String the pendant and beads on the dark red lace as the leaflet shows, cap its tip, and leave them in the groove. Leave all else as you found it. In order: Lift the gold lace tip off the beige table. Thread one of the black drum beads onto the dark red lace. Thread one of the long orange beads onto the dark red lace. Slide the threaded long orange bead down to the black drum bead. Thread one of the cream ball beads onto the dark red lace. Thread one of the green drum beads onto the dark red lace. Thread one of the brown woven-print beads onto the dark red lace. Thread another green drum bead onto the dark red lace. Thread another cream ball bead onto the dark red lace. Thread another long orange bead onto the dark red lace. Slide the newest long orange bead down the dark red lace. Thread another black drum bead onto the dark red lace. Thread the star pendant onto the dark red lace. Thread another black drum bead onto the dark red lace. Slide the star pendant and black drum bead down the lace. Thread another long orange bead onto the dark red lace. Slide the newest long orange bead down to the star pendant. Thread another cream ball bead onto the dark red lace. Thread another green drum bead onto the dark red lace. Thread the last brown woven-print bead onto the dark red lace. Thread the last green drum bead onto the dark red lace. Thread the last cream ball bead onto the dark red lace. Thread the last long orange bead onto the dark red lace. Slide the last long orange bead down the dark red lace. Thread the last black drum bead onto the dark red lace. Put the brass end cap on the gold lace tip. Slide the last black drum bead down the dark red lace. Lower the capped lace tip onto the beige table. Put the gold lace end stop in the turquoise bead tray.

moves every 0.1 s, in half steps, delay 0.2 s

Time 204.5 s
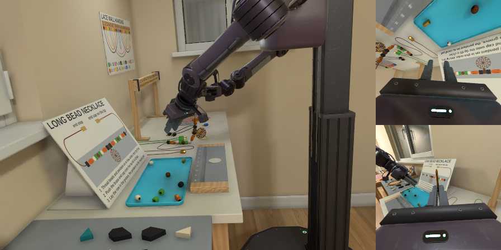C514 R502548580422500437437501578004e619503642 L477570508458578547428503430026e540483415

L461552385471498473500
L459550385471498473500
L461546387471498473500e447502551
L463544391471498475500e440504564
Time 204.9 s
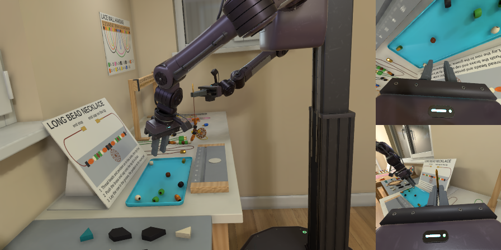C514 R502548580422500437437501578004e619503642 L468582482475593528430503429026e534482419

L467536411476498480500
L475528432482498484500
L485520449487500489500
L490514463489500493500
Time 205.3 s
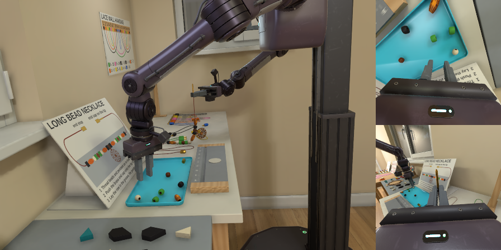C514 R502548580422500437437501578004e619503642 L459592459493599508432502427026e523484431

R504498500 L494506478
L499500492496500498500
hold
hold
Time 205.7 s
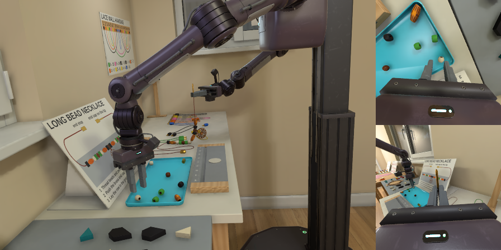C514 R502548580422500437437501578004e619503642 L456596451500600501432501427026e518486440

hold
hold
hold
L502498502
hold
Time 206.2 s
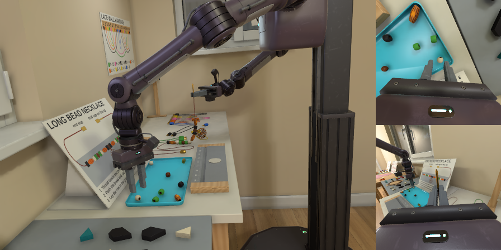C514 R502548580422500437437501578004e619503642 L456596450501600500432500427026e518486440

hold
hold
hold
L504498500
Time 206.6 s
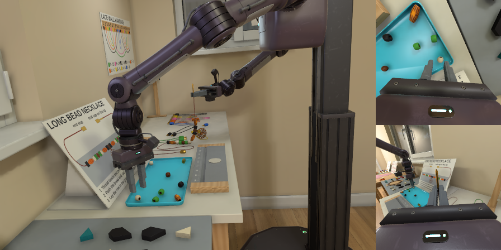C514 R502548580422500437437501578004e619503642 L456595451500600500432500427026e518486441

L502500500
L500508498500502502500
L500518496
L500528496500502500500
L502530498500502500500
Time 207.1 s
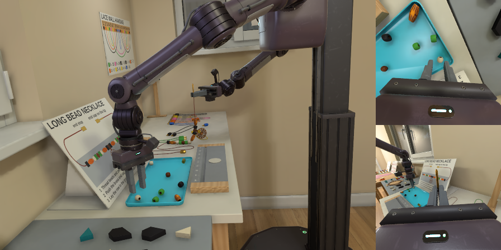C514 R502548580422500437437501578004e619503642 L455596451500600500432500427026e518486441

L502524500
L502516500
hold
L504498500500500500483
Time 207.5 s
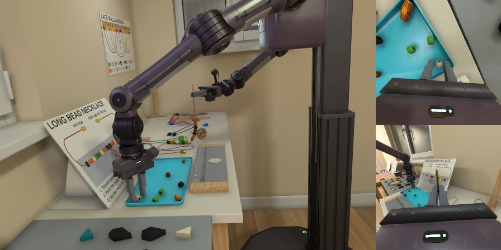C514 R502548580422500437437501578004e619503642 L455603450500600500431500428026e517491446

hold
L502498500
hold
hold
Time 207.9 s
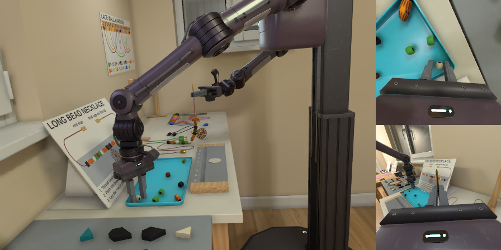C514 R502548580422500437437501578004e619503642 L455604450500600500431500428024e517492448

hold
L504494500
L504484500
L507470505502500502500
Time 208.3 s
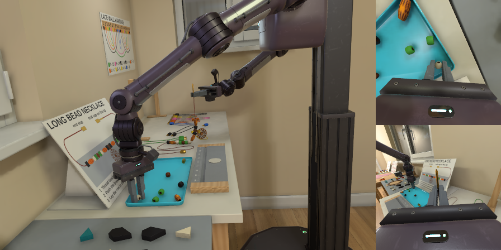C514 R502548580422500437437501578004e619503642 L455604450500600500431500428016e517492448

L512456517505500506500
L520448538509502509500
L528448566517502514500
L535452587522502520500
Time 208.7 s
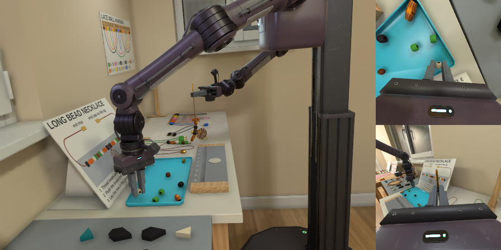C514 R502548580422500437437501578004e619503642 L456598452498600502431500428016e519487439

L542452602524502522500
L545448612528502523500
L545446612529502525500
L545444612529504525500
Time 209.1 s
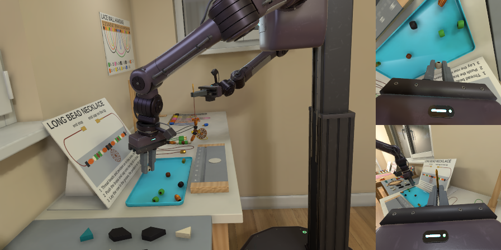C514 R502548580422500437437501578004e619503642 L463587470484597516430500429016e529483423

L547444612529504525500
L547444612529502525500
L547444610529502525500
L545444610529504525500e512516499
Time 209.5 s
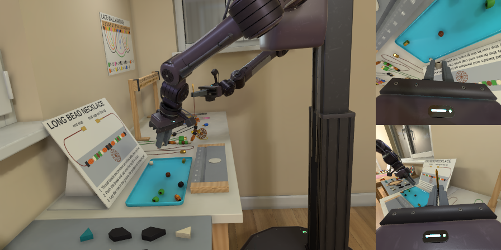C514 R502548580422500437437501578004e619503642 L473575495467587536428502430016e539483415

L547444610527504526500e503520506
L549442610527502526500e499530514
L547440608529502525500e496542524
L547442608529502525500e493552533
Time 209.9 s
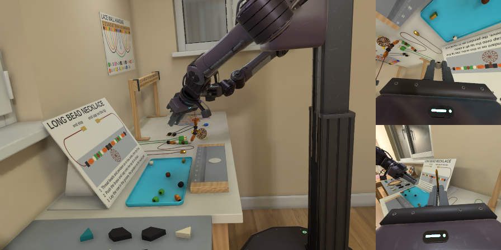C514 R502548580422500437437501578004e619503642 L483562519453570554426502432016e542487415

L548440606529502527500e490562545
L548440606529502527500e489570557
R502498500 L548440606527502526500e491574571
L548440606527502526500e494576585
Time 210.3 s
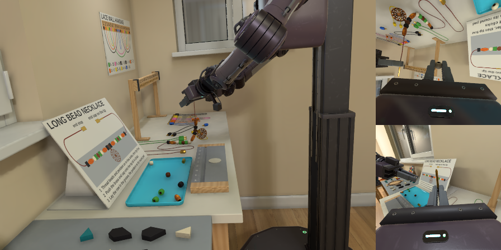C514 R502548580422500437437501578004e619503642 L493549544443547567425502434016e541498422

L546442600527502526500e499570591
L537448595526500524500e501560592
L514464579522500522500e498542583
L492480561518502518500
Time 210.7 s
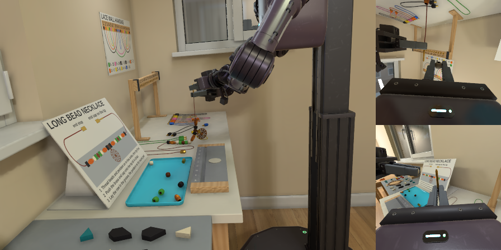C514 R502548580422500437437501578004e619503642 L504536567437520575423501436016e539514440

L486492538513502511500
L488498517509500505500
L494498505
L500498500
